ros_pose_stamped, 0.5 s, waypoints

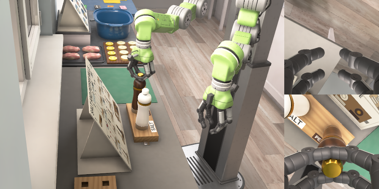R 469 81 194, 0 0 -100, 53 -85 0, 0, tips 18 -6 130, 18 3 130, -18 7 129, -18 -3 130. L 384 502 229, 0 0 -100, -26 97 0, 21, tips 18 18 147, 18 -18 147, -18 -18 146, -18 18 147. Base. Camera 994 1253 887, -36 -78 -51, -92 37 8
right_pose: {position: {x: 0.4691, y: 0.0809, z: 0.1939}, orientation: {x: -0.961, y: -0.276, z: 0.000, w: 0.001}}
right_gripper: {position: 0.0000}
right_thumb: {thumb_x: 0.0184, thumb_y: -0.0056, thumb_z: 0.1298}
right_index: {index_x: 0.0184, index_y: 0.0031, index_z: 0.1303}
right_middle: {middle_x: -0.0184, middle_y: 0.0069, middle_z: 0.1294}
right_ring: {ring_x: -0.0184, ring_y: -0.0028, ring_z: 0.1297}
left_pose: {position: {x: 0.3836, y: 0.5019, z: 0.2291}, orientation: {x: 0.132, y: -0.991, z: -0.001, w: 0.002}}
left_gripper: {position: 0.0208}
left_thumb: {thumb_x: 0.0183, thumb_y: 0.0185, thumb_z: 0.1466}
left_index: {index_x: 0.0184, index_y: -0.0184, index_z: 0.1469}
left_middle: {middle_x: -0.0184, middle_y: -0.0179, middle_z: 0.1464}
left_ring: {ring_x: -0.0184, ring_y: 0.0181, ring_z: 0.1466}
base: {forward: 0.0000, left: 0.0000, turn_left: 0.000}

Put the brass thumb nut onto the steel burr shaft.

right_pose: {position: {x: 0.4696, y: 0.0811, z: 0.1929}, orientation: {x: -0.960, y: 0.281, z: 0.000, w: 0.000}}
right_thumb: {thumb_x: 0.0184, thumb_y: 0.0013, thumb_z: 0.1256}
right_index: {index_x: 0.0184, index_y: -0.0084, index_z: 0.1226}
right_middle: {middle_x: -0.0184, middle_y: -0.0027, middle_z: 0.1238}
right_ring: {ring_x: -0.0184, ring_y: 0.0073, ring_z: 0.1224}
left_pose: {position: {x: 0.3839, y: 0.5021, z: 0.2290}, orientation: {x: 0.132, y: -0.991, z: -0.001, w: 0.002}}
left_gripper: {position: 0.0212}
left_thumb: {thumb_x: 0.0183, thumb_y: 0.0183, thumb_z: 0.1466}
left_index: {index_x: 0.0184, index_y: -0.0188, index_z: 0.1462}
left_middle: {middle_x: -0.0184, middle_y: -0.0173, middle_z: 0.1464}
left_ring: {ring_x: -0.0184, ring_y: 0.0179, ring_z: 0.1466}
base: {forward: 0.0001, left: -0.0001, turn_left: 0.000}
